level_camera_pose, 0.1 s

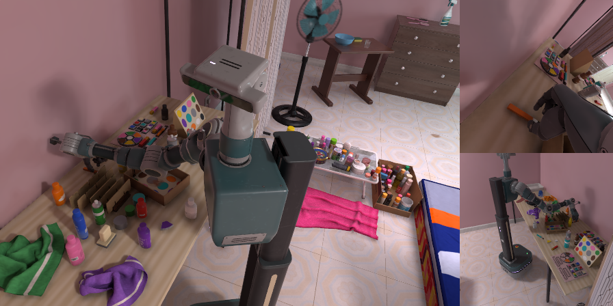R -494 956 1072, 0 100 0, 30 0 95, 12, tips 15 28 124, 15 67 126, 7 43 74, -10 40 66, -22 39 60. Base. Camera 988, 5 61 79, 100 -9 0
R376739518500600500530500595012t500500500i500500500m500500500r500500500l500500500 B500500500

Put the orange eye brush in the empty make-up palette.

R375739518500600500529500596012i500499500m500500499
